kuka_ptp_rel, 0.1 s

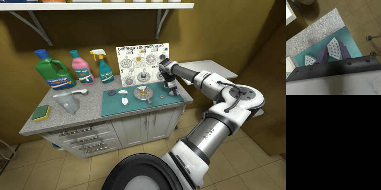R joints 61 106 -98 93 -96 97 125, 758 -239 39, -4 -44 -90, -100 9 0, 39. Torso joints 576. Camera 252 -1 501, 72 -1 -70, -1 -100 0

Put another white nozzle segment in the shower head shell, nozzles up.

PTP_REL {A1 0.50, A2 0.97, A3 1.51, A4 1.50, A5 0.79, A6 -0.10, A7 -1.85}
GRIP(33.8)
